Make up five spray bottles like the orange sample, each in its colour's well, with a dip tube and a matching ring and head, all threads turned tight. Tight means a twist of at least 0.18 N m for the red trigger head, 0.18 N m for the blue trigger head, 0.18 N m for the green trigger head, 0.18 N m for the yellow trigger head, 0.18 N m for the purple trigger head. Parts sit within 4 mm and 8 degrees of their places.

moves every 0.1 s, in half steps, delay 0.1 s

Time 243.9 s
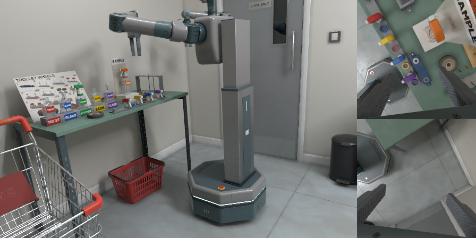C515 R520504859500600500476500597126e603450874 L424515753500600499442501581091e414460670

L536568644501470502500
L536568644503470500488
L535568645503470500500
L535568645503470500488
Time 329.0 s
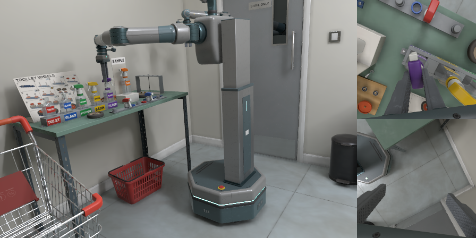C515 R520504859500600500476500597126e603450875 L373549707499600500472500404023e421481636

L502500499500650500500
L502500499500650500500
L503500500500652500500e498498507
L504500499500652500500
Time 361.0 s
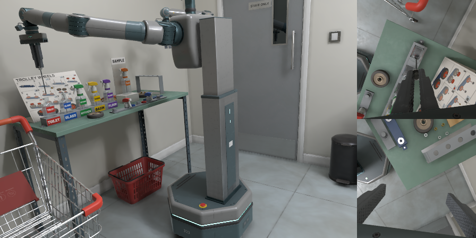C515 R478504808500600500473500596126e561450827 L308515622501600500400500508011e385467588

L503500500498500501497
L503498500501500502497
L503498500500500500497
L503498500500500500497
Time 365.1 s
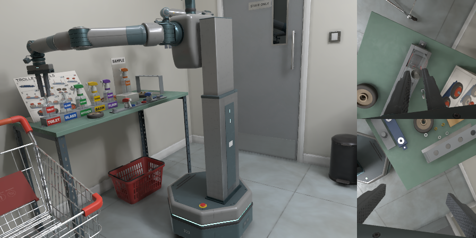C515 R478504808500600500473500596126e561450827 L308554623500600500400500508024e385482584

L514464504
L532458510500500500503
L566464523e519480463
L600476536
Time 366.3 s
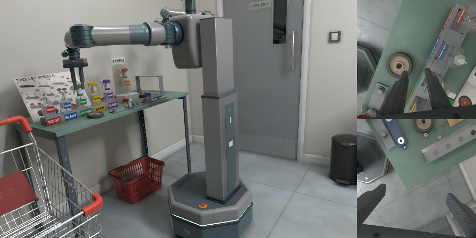C515 R478504808500600500473500596126e561450827 L354552648499600499400499508034e392481572

L629528606
L626528608
L623528611
L622530612500500497504
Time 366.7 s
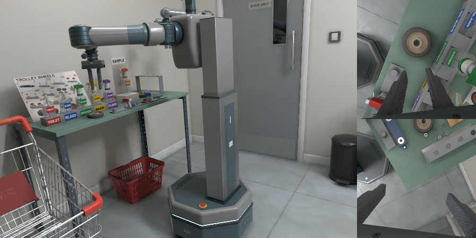C515 R478504808500600500473500596126e561450827 L374557665499600499400499508038e386482582

L619530615e451510616
L617532613502500499500e457510627
L617532613
L617534613502500499504
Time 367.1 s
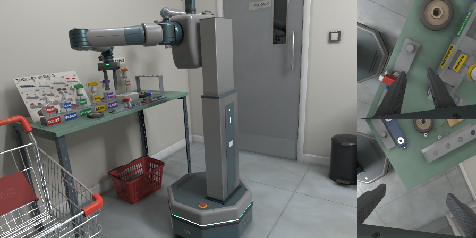C515 R478504809500600500473500596126e561450827 L392562684499600499400499508042e379483601

L616536612
L616538612e484534659
L616542609e493534661
L617546606502500499504
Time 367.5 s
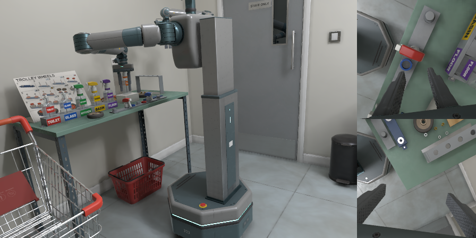C515 R478504809500600500473500596126e561450827 L411568702500600499400500508046e376488626

L612552597
L603558586
L581558566
L554552541
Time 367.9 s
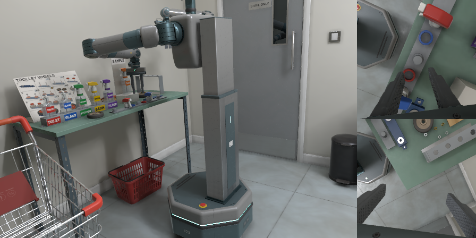C515 R479504809500600500473500596126e561450827 L426576716500600499400500508050e377494645

L529536520
L514520507
hold
hold
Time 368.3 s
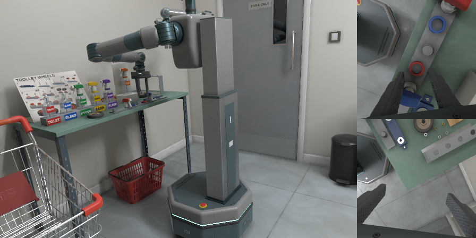C515 R479504809500600500473500596126e561450827 L431582720500600500400500508050e380500654

hold
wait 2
L499498496
L498498494
hold
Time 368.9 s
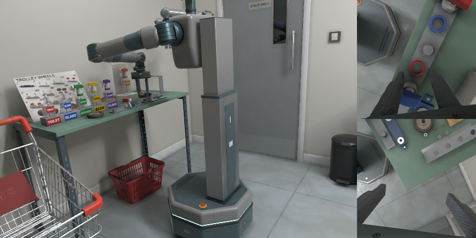C515 R479504809500600500473500596126e561450827 L431582720500600500400500508050e380500654

hold
hold
L500500497
L500512497
L500528497
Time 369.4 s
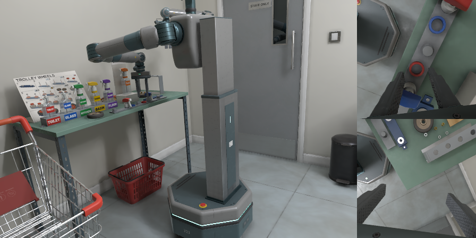C515 R479504809500600500473500596126e561450827 L431582720500600500400500508050e380500653

L500544497
L500552497e507530502
L500546497e506526501
L500534497e504516502
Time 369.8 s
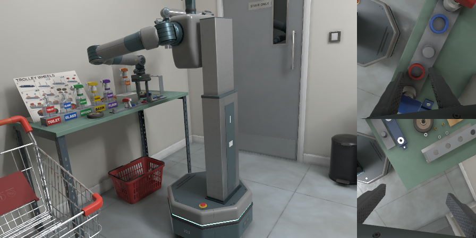C515 R479504809500600500473500596126e561450827 L430589720500600500400500508050e381505653

L500520497e503512500
L500510497501500502494
hold
hold
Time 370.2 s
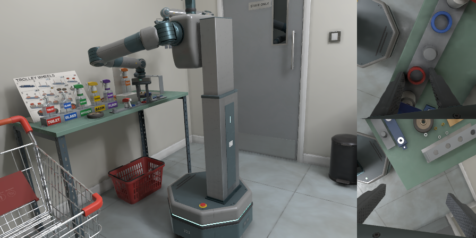C515 R479504809500600500473500596126e561450827 L430593720500600500400500508044e381506653

hold
L502498499500500500487
hold
hold
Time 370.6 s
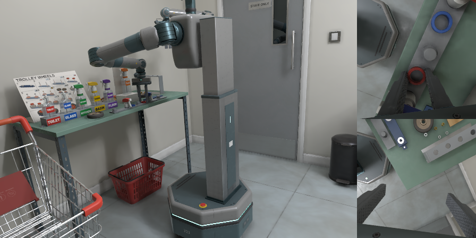C515 R479504809500600500473500596126e561450827 L430593720500600500400500508036e381506654

L500498497
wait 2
L500496497
L500484497
L499466496
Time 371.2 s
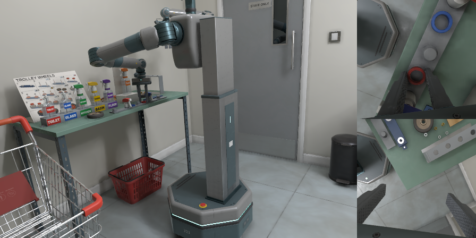C515 R479504809500600500473500596126e561450827 L430592720500600500400500508036e381506654

L494432492
L483404483
L459388464
L435388440e473416408
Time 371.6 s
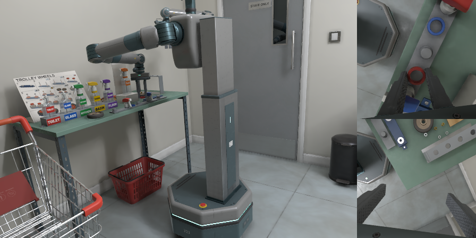C515 R479504809500600500473500596126e561450827 L428580718499600500400499508036e379498650

L411404418e475424373
L397422401e483436351
L389442392e493452342
L387452386e505464340
